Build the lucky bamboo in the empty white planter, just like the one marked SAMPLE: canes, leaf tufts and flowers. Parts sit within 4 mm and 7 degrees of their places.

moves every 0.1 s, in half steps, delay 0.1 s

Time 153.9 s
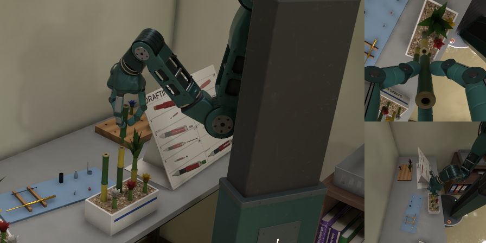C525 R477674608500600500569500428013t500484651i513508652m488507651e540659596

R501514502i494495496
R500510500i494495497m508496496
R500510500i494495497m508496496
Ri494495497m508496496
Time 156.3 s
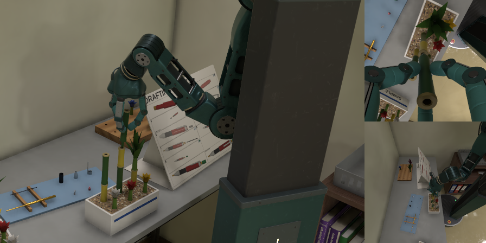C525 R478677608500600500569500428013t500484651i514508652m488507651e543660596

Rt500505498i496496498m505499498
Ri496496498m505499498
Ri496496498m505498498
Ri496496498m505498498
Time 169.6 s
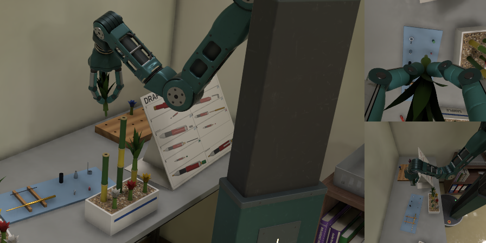C525 R460677649506600497531495405007t500489652i510506652m489506653e514651613

R500474392499470503500m511492493
R510480391499468503500m511492493
R516486390500468504500i491495495m511492493
R523492389500468504500m511492493
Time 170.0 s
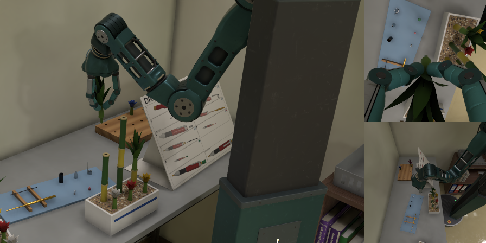C525 R460672625505600499552496415007t500489652i510506652m489506653e517653603

R526496391500470504500m511492493
R531500400499474503500m511492493
R530506414499478503500m511491493
R522508439497484504500m511491493
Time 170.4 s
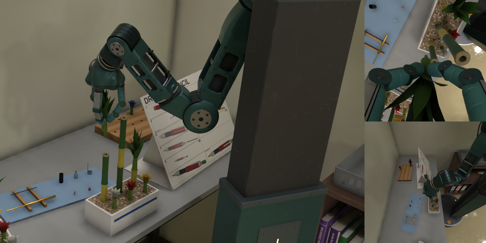C525 R465672603502600500568499427007t500489652i510506652m489506653e525656595

R515508460497488504500t500507497i492496496m510492494
R507506483t500506497i494497497m508493495
Rm508493495
Rm508493495
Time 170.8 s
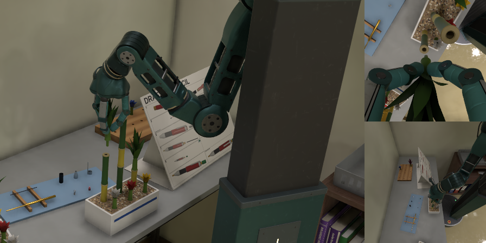C525 R468673596500600500573500432007t500489653i510506652m489506653e531658593

Rm508493495
Rm508493495
Rm508493495
R500504500m508493495
R498514501m508493495
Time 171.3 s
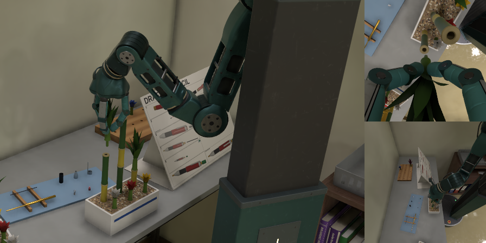C525 R468673596500600500573500432007t500489653i510506652m489506653e531658593

R499524503i494497497m508493495
R499524503m509493495
R498520501m509493495
R498516501m509493495
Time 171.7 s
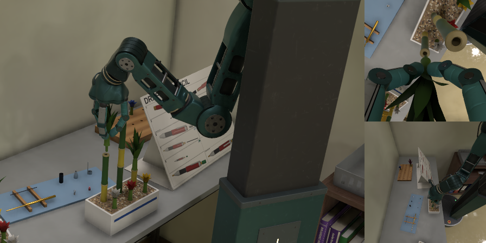C525 R467678596500600499573500432007t500489653i510506652m489506653e533658594

R500512500m509493494
R500510500m509493494
R500508500m509493494
Rm508493495
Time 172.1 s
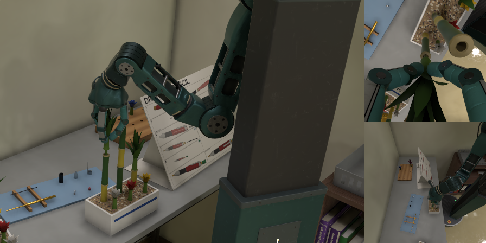C525 R467680597500600499573500432007t500489653i510506652m489506653e535659594

Rm508493495
R500500500m509493495
Rm509493495
R500502500m509493495
R500508500m509493494
R500512500m509493494
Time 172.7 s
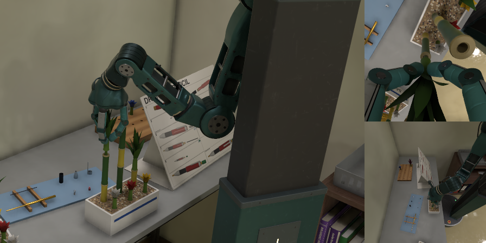C525 R467681597500600500573500432007t500489653i510506652m489506653e535659594

R500514500m509493494
R500514500m509493495
R502512499m509493495
R500506500t500503499i497498499m504496498
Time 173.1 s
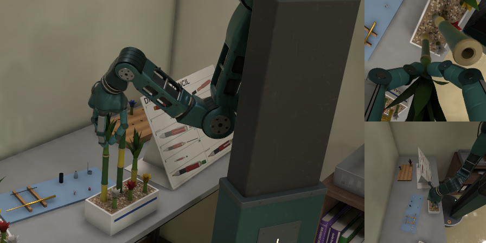C525 R467683597500600500573500432007t500489653i510506652m489506653e536659594

R500502500t500499500i499500500m501500500
Ri501500500m499500500
Rt500498500i501501500m499501500
Ri502501499m498501499
Rt500497500i503502500m498501500
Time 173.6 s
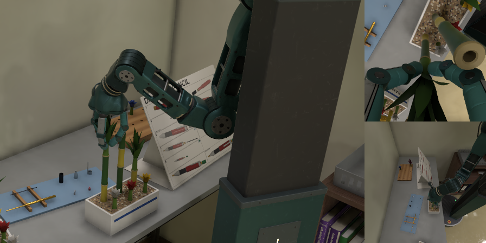C525 R467684596500600499573500432011t500487653i511507652m487507653e537659594

Rt500491499i508505500m493504499
Rt500487500i512507501m489506500
Rt500483500i515509500m486508500
Ri511506500
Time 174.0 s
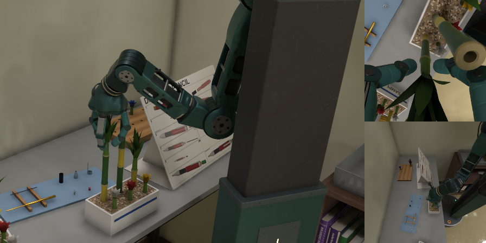C525 R467684596500600499573500432031t500476653i520512652m479512652e537659594

hold
hold
hold
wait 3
R500494500t500495500i504502500m496503500
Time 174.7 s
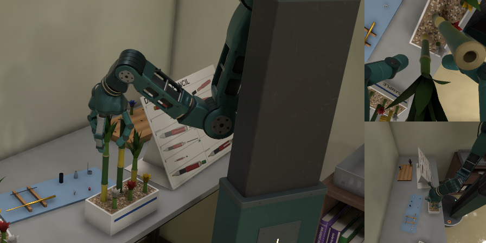C525 R467684596500600499573500432050t500466653i529517652m471517653e537659594

R500488500
R500480500
R500474500i502501500
R500464500
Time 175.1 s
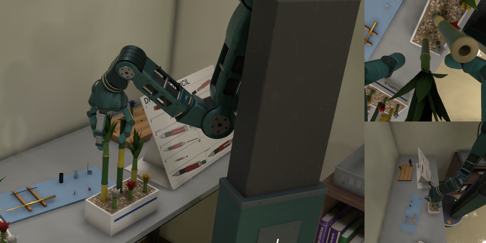C525 R467681596500600499573500432059t500462653i532519652m467519653e536659594

R500452500
R500440500
R499434503501500502500
R494440510501502511500
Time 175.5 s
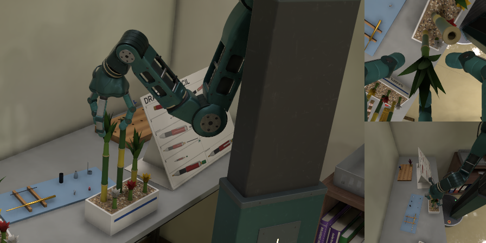C525 R467671597499600500573500432060t500462653i533519652m467519653e530658593

R486452525501506520500
R474462550502514526500
R465466571501520529500
R462474590502526526500
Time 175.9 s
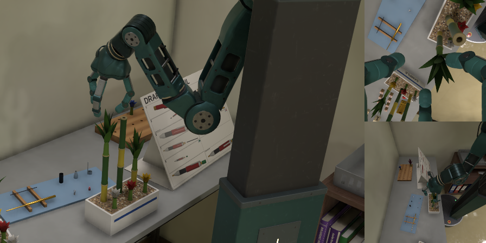C525 R463661604485599502567512427060t500462653i533519652m467519653e526657594

R466484599503530519500
R478494604502534512500
R492502606502538508500
R509510604499538503500
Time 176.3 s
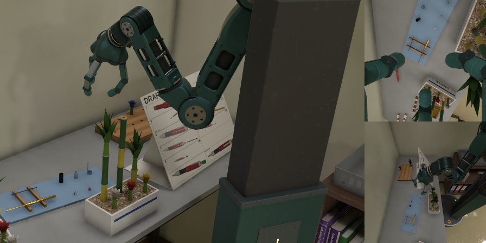C525 R457658625473596507548520414060t500461653i533519652m467519653e524656599

R525516600498538496500
R543522595495538491500
R556526588493536488500
R564526579493532486500
